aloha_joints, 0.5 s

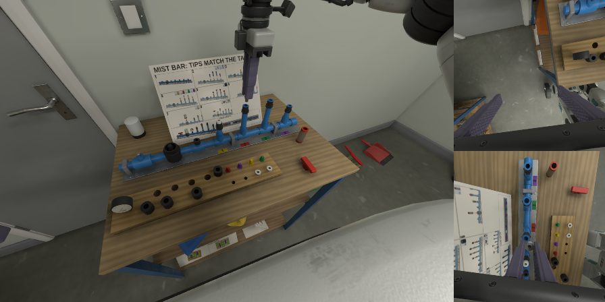R joints 120 29 -114 65 -62 94 -54, 558 -230 226, -1 1 -100, -100 8 1, 18. L joints 119 85 -95 122 106 -109 39, 320 385 189, 0 0 -100, 0 -100 0, 128. Torso joints 360. Base. Head -18 49. Camera 144 -24 466, 63 -21 -75, -31 -95 0
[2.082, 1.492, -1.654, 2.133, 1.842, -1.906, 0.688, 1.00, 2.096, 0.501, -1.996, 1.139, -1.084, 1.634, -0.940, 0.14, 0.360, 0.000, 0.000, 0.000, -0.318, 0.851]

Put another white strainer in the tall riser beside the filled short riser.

[2.081, 1.492, -1.654, 2.133, 1.843, -1.905, 0.687, 1.00, 2.064, 0.494, -2.002, 1.122, -1.107, 1.603, -0.952, 0.00, 0.360, 0.000, 0.000, 0.000, -0.318, 0.851]
